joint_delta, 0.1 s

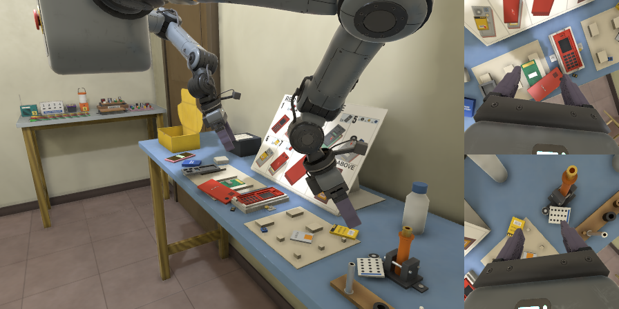R joints 79 53 -119 112 -55 -49 -2, 440 -335 1042, 41 -28 -87, -56 -83 0, 74. L joints 91 40 -123 126 -45 -37 -50, 400 127 1108, 37 -19 -91, -55 -83 -6, 80. Torso joints 671. Base. Camera -99 -756 1382, 47 83 -30, 86 -50 -2

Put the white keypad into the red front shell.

R462498502434525504526500 L491535473495560522344500 B500500500
